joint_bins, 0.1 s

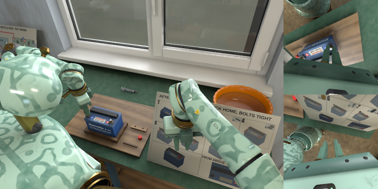R joints 129 64 -92 129 -112 123 -16, 401 -263 228, 0 -1 -100, 63 -77 1, 21. L joints 128 53 -107 138 -109 97 -150, 377 197 143, 0 0 -100, 37 93 0, 9. Torso joints 200. Base. Camera 56 -415 772, 57 49 -66, 60 -80 -8

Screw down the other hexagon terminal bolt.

128 128 128 128 128 128 128 49 128 128 128 128 128 128 127 44 128 128 128 128
